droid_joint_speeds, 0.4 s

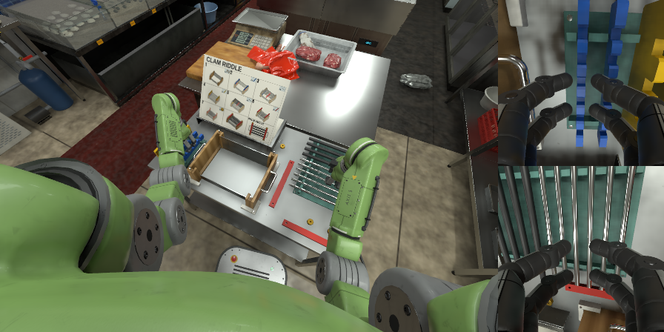R joints 4 -25 60 85 130 130 -39, 487 -236 147, 27 -6 -96, -94 22 -28, 18, tips 18 -17 146, 18 17 146, -18 17 146, -18 -17 146. L joints 27 22 24 57 134 128 4, 540 430 70, 0 0 -100, 24 97 0, 18, tips 18 17 147, 18 -17 146, -18 -17 147, -18 17 147. Torso joints 763. Base. Head 13 60. Camera 99 16 785, 49 11 -87, 23 -97 0

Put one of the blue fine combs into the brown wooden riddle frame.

[0.00, 0.00, 0.00, 0.00, 0.00, 0.00, 0.00, 0.86, 0.000, 0.000, 0.000, 0.000, 0.000, 0.000, 0.000, 0.000, 0.000, 0.000, 0.000, 0.000, 0.02, 0.04, -0.13, -0.04, 0.14, -0.19, 0.08, 0.86, 0.000, 0.000, 0.000, 0.000, 0.000, 0.000, 0.000, 0.000, 0.000, 0.000, 0.000, 0.000, 0.000, 0.000, 0.000, 0.000, 0.00, 0.00]
